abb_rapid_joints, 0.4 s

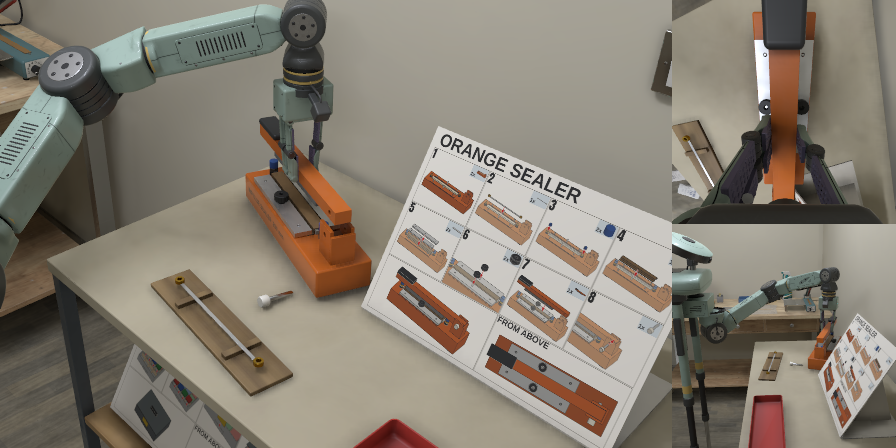R joints -27 118 83 70 65 105 65, 775 -124 982, -1 -1 -100, 92 -39 0, 27. Torso joints 531. Base. Camera -86 -970 1630, 63 56 -53, 68 -73 3
MoveAbsJ [-27.0,117.7,82.9,70.2,65.0,105.1,64.8], vmax, fine, tool0;
g_MoveTo 27.4;
Set_torso [530.7];
Set_base [0.0,0.0,0.0];

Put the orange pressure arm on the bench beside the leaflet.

MoveAbsJ [-26.8,118.1,82.8,69.8,64.9,105.5,64.9], vmax, fine, tool0;
g_MoveTo 17.8;
Set_base [-0.2,0.0,0.0];
